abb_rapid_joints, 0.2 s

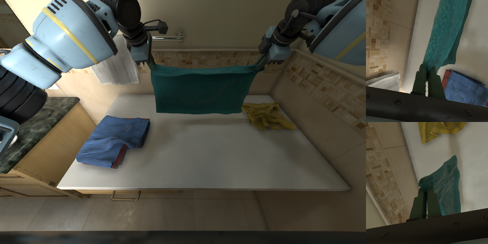R joints 131 38 -90 68 -97 79 -60, 702 -307 1132, 50 0 -87, -87 -1 -50, 5. L joints 123 20 -73 66 73 -84 -47, 702 124 1133, 50 -14 -86, -86 -1 -50, 6. Torso joints 420. Base. Head 0 46. Camera 188 0 1329, 70 0 -72, 0 -100 0
T_ROB_R: MoveAbsJ [131.5,38.2,-89.5,67.9,-96.9,78.7,-60.1], vmax, fine, tool0;
T_ROB_R: g_MoveTo 4.8;
T_ROB_L: MoveAbsJ [122.6,20.2,-73.0,65.8,72.8,-83.6,-47.5], vmax, fine, tool0;
T_ROB_L: g_MoveTo 6.0;
Set_torso [420.3];
Set_base [0.0,0.0,0.0];
Set_head [0.1,45.7];

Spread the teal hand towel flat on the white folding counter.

T_ROB_R: MoveAbsJ [131.5,38.2,-89.5,68.1,-97.0,78.6,-59.9], vmax, fine, tool0;
T_ROB_R: g_MoveTo 0.0;
T_ROB_L: MoveAbsJ [122.6,20.2,-73.0,65.9,72.8,-83.6,-47.4], vmax, fine, tool0;
T_ROB_L: g_MoveTo 7.4;
Set_base [0.0,-0.1,0.0];
